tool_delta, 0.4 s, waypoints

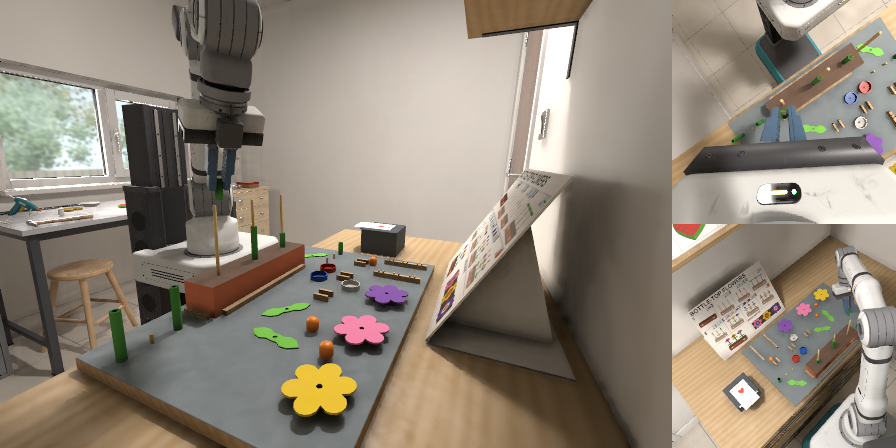R -190 41 504, -24 91 34, 82 0 58, 11. Camera 281, 0 21 98, 100 -2 0

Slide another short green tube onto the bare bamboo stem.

R514496516500500500495
